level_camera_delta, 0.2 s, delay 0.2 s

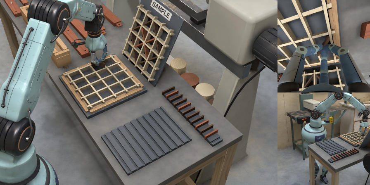R -190 1029 1220, 1 100 0, 22 0 98, 0, tips 0 -12 146, 5 4 145, -4 4 145. Base. Camera 1092, 0 71 70, 100 1 0

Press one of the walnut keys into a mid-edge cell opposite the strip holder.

R501502500498499503529t500525484i471482474m529482472 B500500500
